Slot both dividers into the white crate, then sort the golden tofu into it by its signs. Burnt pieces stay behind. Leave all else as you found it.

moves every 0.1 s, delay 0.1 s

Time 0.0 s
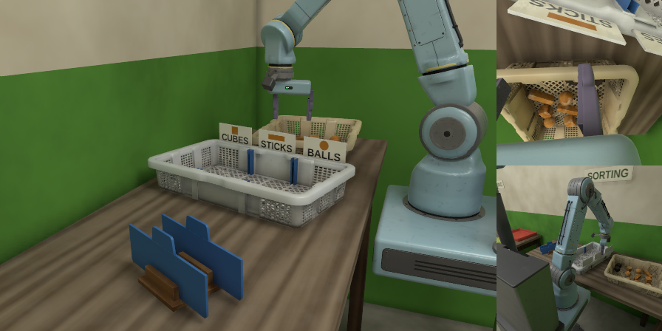C517 R521555526498600498401499513072e578454494

hold
B495500500
B483500500
B467499500
B456499500
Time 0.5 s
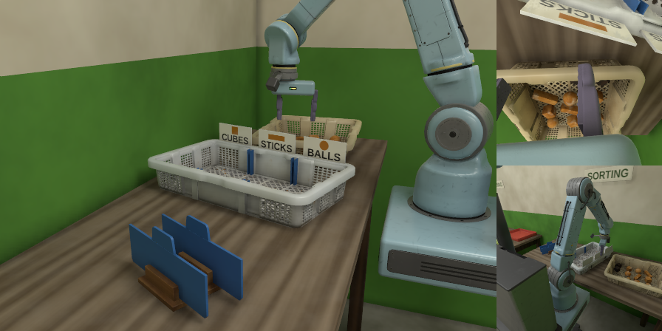C517 R525555524498600498401499513072e580454493

B452500500
B454500499
B465499499
B480499500
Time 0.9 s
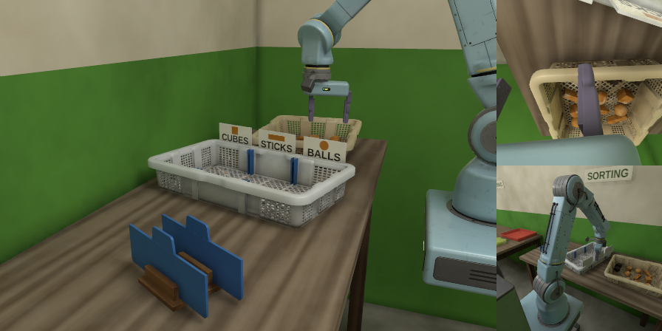C517 R544555517498600498401498513072e599454486

hold
hold
hold
hold
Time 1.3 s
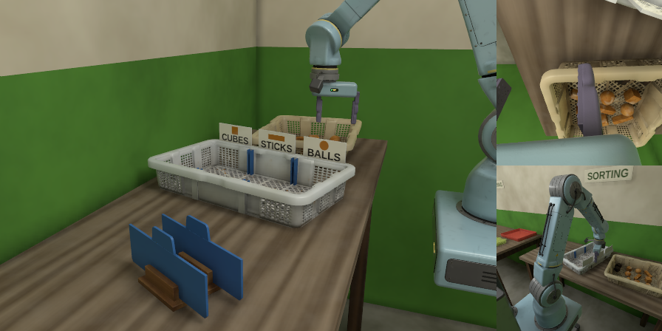C517 R547555517498600498401498513072e604454484

hold
hold
R498500495499503500460
R495499490498506500460
R493499488498507500460
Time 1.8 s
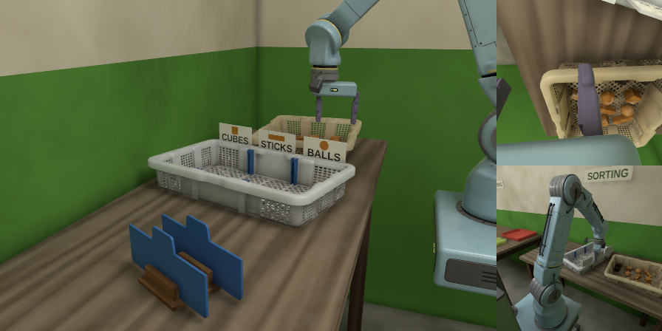C517 R546555516498600497401499515071e603454484

R492499486497508501463
R488499478495513502500
R483498470493518502500
R480497463491521503500
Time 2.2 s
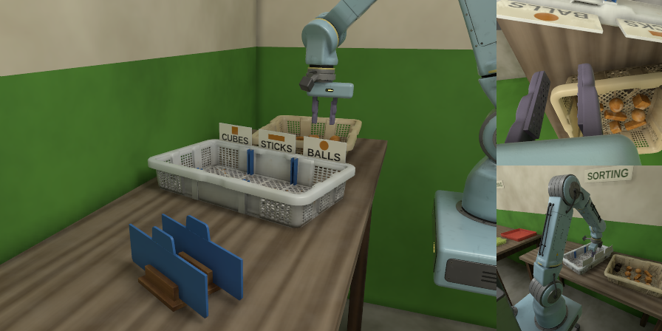C517 R542554509496600493404498529026e602454483

R478497460490523505500
R477497460490524507500
R476497461490524508500
R476496461490524509500
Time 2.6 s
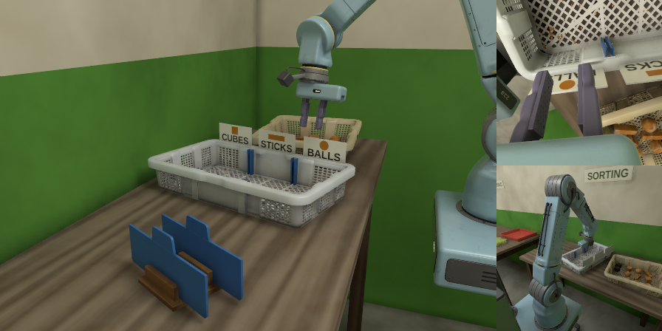C517 R533553492485597482420498560026e601454479

R476496461490524510500
R477496462491523512500
R477496464492522513500
R477496465493522513500
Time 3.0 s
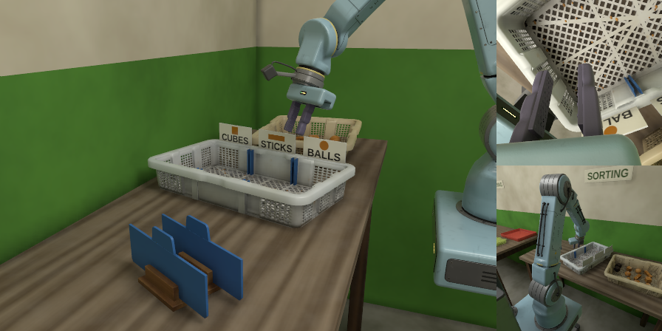C517 R522552475463591478447499585026e602453474

R476496464494523514500
R477495465496523514500
R478495465497524513500
R479495468498523511500
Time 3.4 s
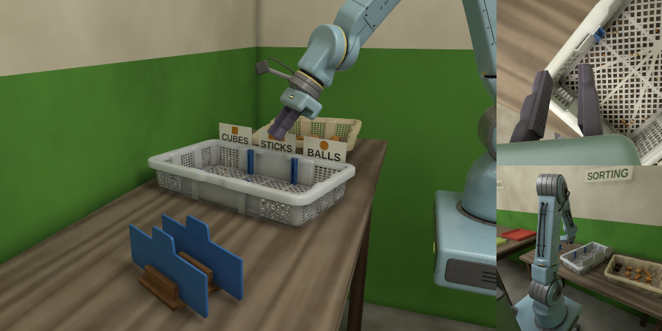C517 R512550460440579487478499598026e601453470

R480495470500520509500
R481496470501520507500
R483497472501520504500
R483498472500520502500
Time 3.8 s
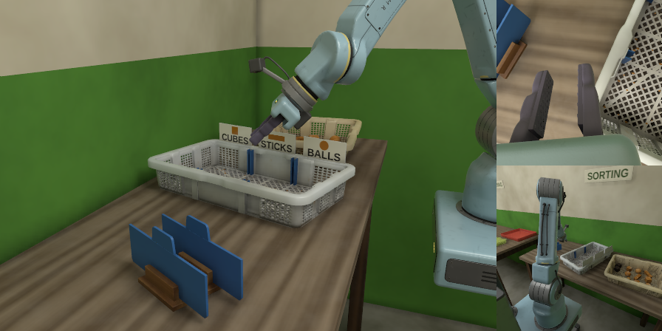C517 R503548446429570508511500599026e593456464

R483498471500520500500
R483498468499521498500e471518478
R483498466498522496500e469521477
R483499468497522495500e469524474
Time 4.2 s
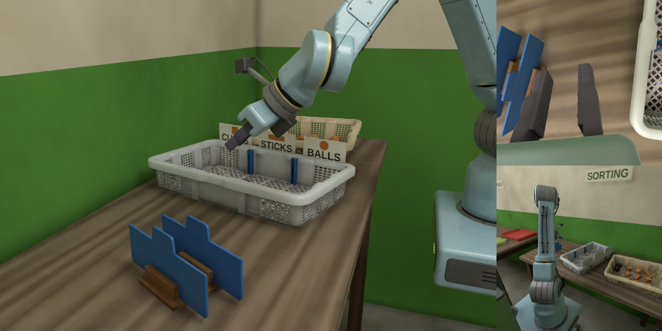C517 R495547433435570529541500591026e582462454

R485500469497520495500e472525476
R489499476498517496500e477522480
R492499483499512498500
R495499489499508500500
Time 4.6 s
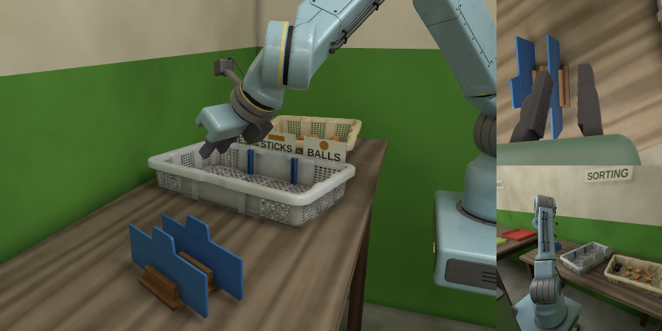C517 R488547420451576544567500575026e570472444

R496500492499505500500
R496499493500504500500
R496500494500504500500
R498500497
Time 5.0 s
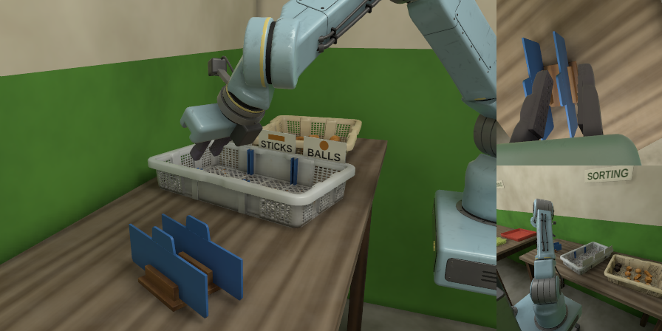C517 R486547416456576548574500568026e567476439

hold
hold
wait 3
R499500500
hold
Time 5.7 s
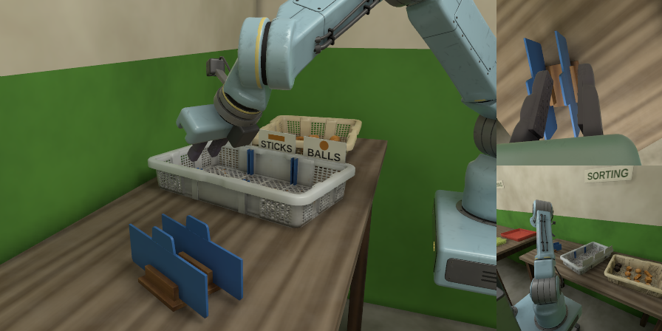C517 R486547415457576548575500566026e567477438

hold
hold
R498509496
R496519491
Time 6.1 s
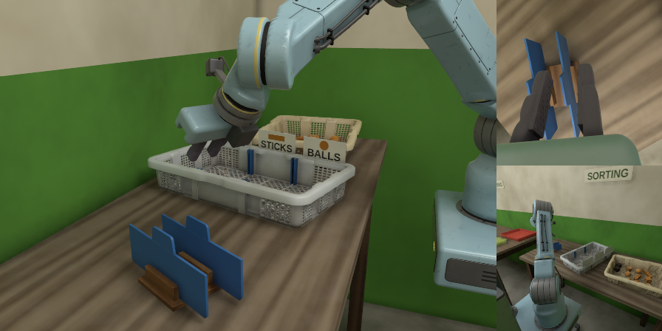C517 R485547415457576548575500566026e566477438

R494529486
R494533485
R494535486
R495533488
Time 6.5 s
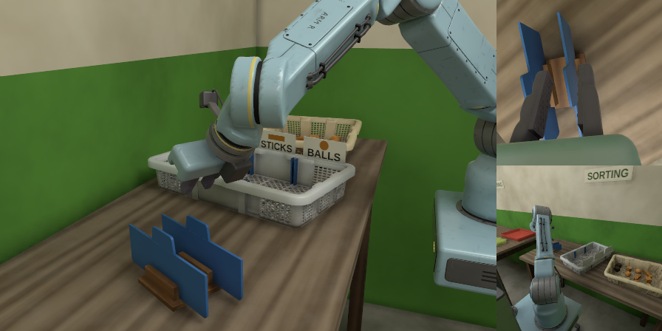C517 R483560409457576549575500566026e562484433

R497530493
R498528496
R497523497
R496516497e492512499
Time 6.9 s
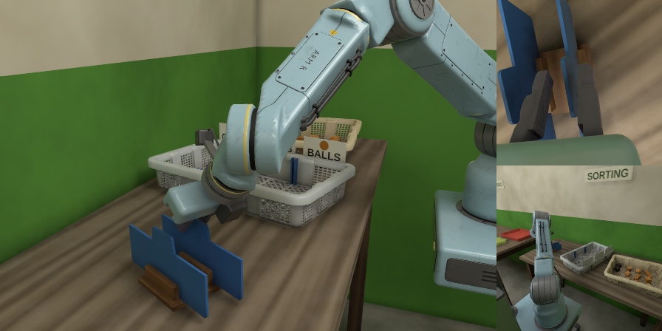C517 R482573406457576549575500566026e557492428

R498508498
R499503500
hold
R500500500500500500474
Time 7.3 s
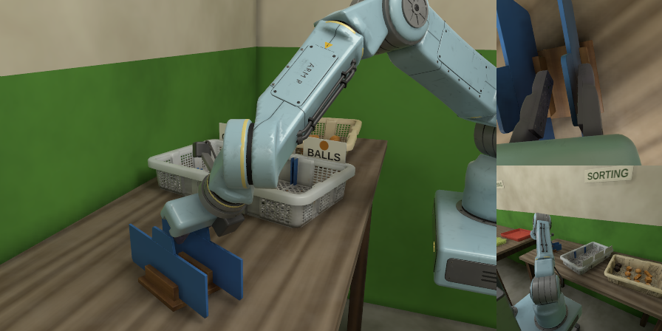C517 R481576405457576548575500566026e555496428

hold
hold
hold
hold
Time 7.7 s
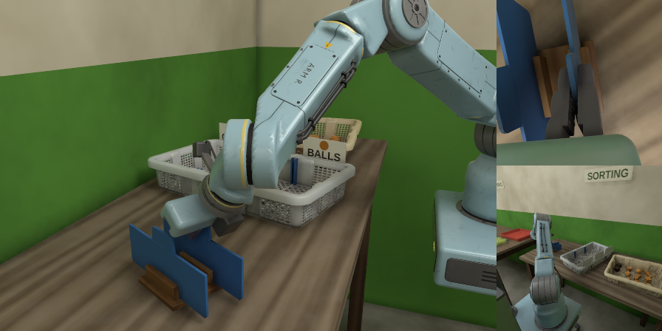C517 R481576405457576548575500566004e555496428

hold
hold
hold
R500491500
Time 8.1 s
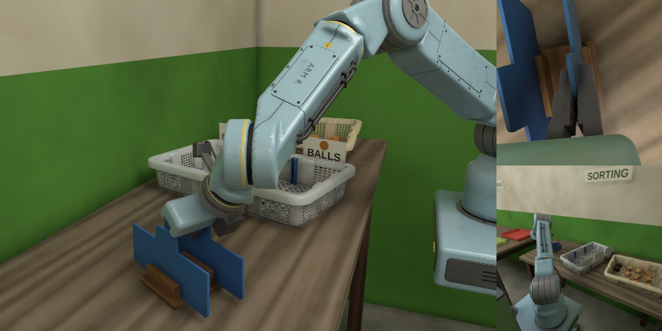C517 R481576405457576548575500566003e555496428

R500480500
R500466501
R500455503
R501448510
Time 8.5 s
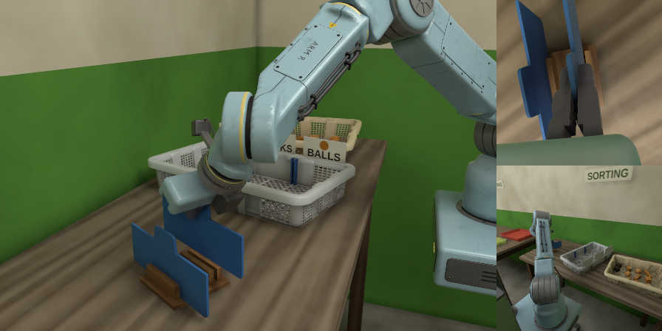C517 R481565406457576548575500566003e557492429

R501446519500498500500
R502454529500491500500
R501463539501484500500
R501474547501478501500e524466551
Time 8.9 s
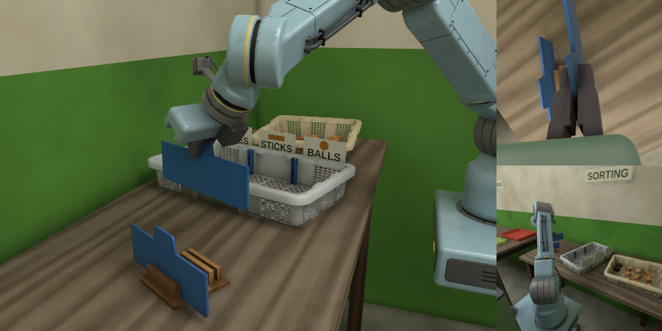C517 R481544415453576544568500573003e565479438

R501484552502475502500e527469555
R502492555502475504500
R502496556502476505500
R502498559502477506500
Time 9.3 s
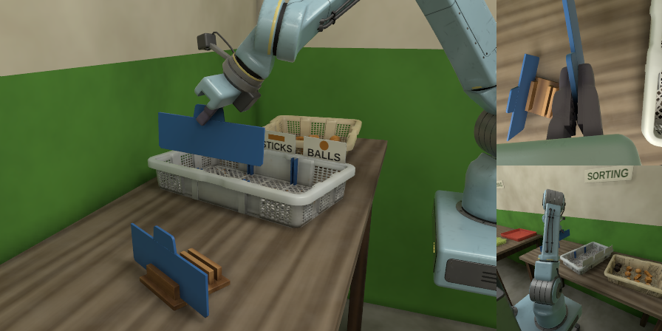C517 R482538439436573526537500593003e576466460

R502499557501478507500
R503500556500477506500
R503500551500477503500
R503501536500482501500e509501532
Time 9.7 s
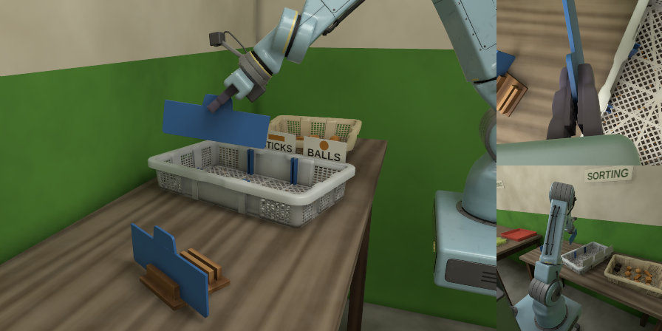C517 R484538464425567503503500600003e588459475

R501502518500489500500
R500501512500491500500
R500501512500492500500
R501500512500492499500e502515544
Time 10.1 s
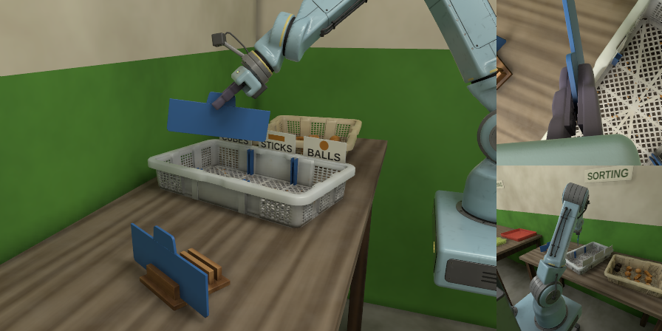C517 R484538473426566489486500599003e590461491

R501500511500492499500
R501501514500490499500
R501501516501487498500e502536560
R502501519501484497500e502543560
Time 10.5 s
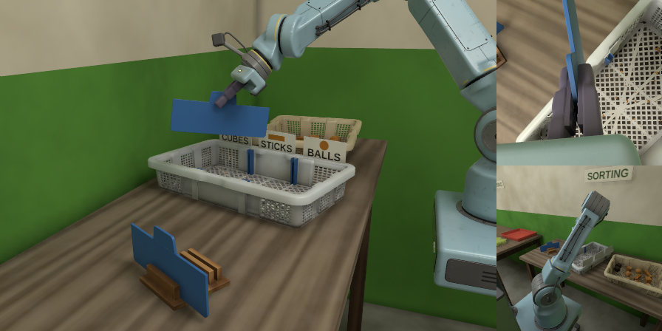C517 R485539478429568479472500596003e591470511

R503501521501481497500e501548556
R504503523502478496500e498554550
R505504525503475496500e493559544
R505505526503475496500e489556532
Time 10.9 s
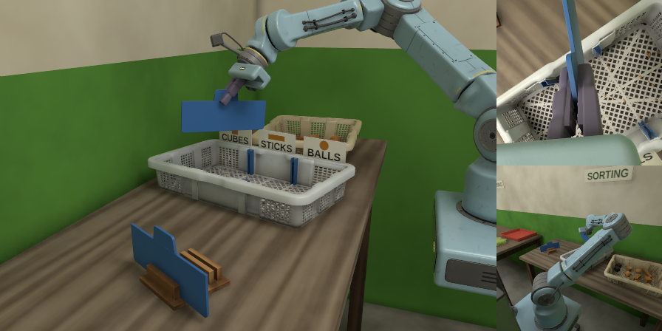C517 R486539488442572461445500583003e592490536

R504506524503477496500e487544519
R502506519503482497500e488529509
R502504514503487498500e490522505
R501503506e494512502
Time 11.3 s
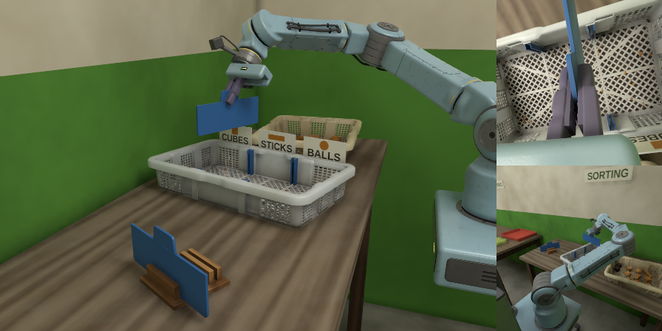C517 R488541498460576449422500562003e588510546

Re498503500
hold
hold
R497509503
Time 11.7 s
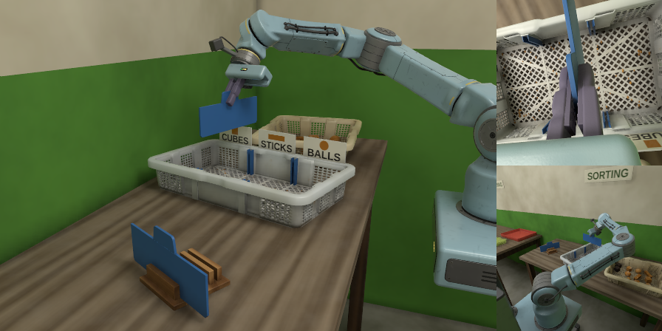C517 R488542498462577448420500560003e586513546

R495520506501500501500
R493528509
R494531509501500501500
R496528507
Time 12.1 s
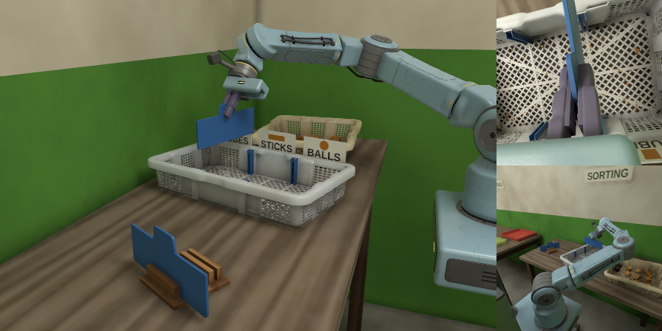C517 R486551501461577449420499560003e585518548

R498522503
R500511501
R500504500
hold
